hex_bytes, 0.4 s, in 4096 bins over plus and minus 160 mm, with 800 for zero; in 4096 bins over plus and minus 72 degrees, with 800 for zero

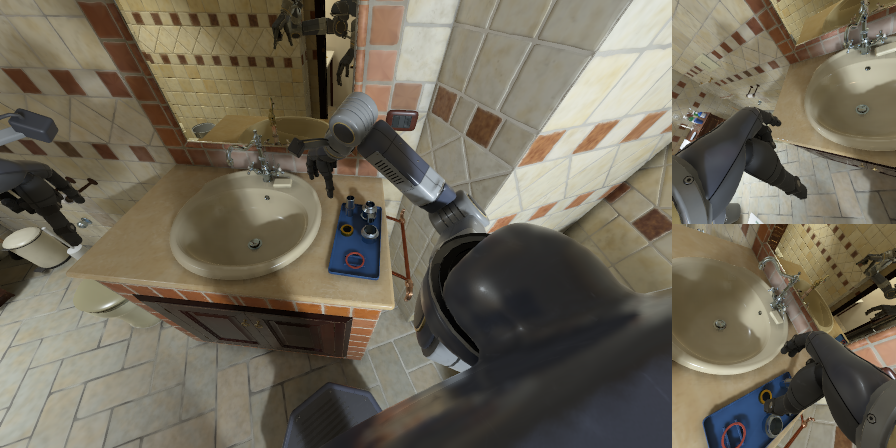R -38 378 485, 0 100 0, -50 0 87, 79, tips 15 -1 124, 23 91 125, 6 95 125, -10 40 66, -21 39 60. L -452 282 268, 0 100 0, 57 0 -82, 72, tips 15 12 123, 15 -105 124, 6 -44 74, -10 -40 66, -21 -39 60. Base. Head -35 48. Camera 670, 0 75 67, 100 0 0

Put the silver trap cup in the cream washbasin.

51B732B757F58039145567FE8437FE7FD7C58037FF7C980080080080080080080080B8047FD800800800416800800800800800800800800800800800800800800800800800800800800
